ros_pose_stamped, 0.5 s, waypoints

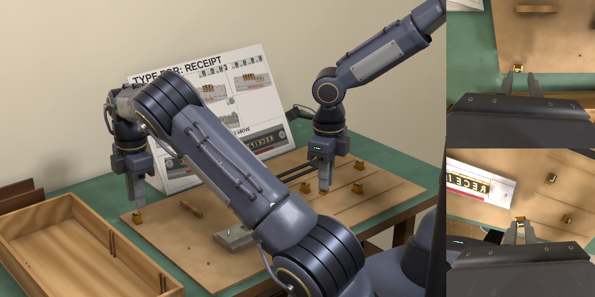R 372 -129 94, 0 0 -100, 39 -92 0, 15. L 603 217 73, -1 0 -100, -100 8 1, 29. Base. Camera -537 820 803, 73 -53 -43, -60 -80 -2
right_pose: {position: {x: 0.3721, y: -0.1288, z: 0.0935}, orientation: {x: 0.980, y: 0.199, z: -0.001, w: 0.002}}
right_gripper: {position: 0.0151}
left_pose: {position: {x: 0.6028, y: 0.2170, z: 0.0728}, orientation: {x: 0.677, y: -0.736, z: -0.002, w: 0.005}}
left_gripper: {position: 0.0291}
base: {forward: 0.0000, left: 0.0000, turn_left: 0.000}

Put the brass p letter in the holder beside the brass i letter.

right_pose: {position: {x: 0.3658, y: -0.1363, z: 0.0956}, orientation: {x: 0.940, y: -0.342, z: -0.002, w: 0.001}}
right_gripper: {position: 0.0081}
left_pose: {position: {x: 0.6097, y: 0.2227, z: 0.0731}, orientation: {x: 0.677, y: -0.736, z: -0.001, w: 0.002}}
base: {forward: -0.0001, left: 0.0001, turn_left: 0.000}
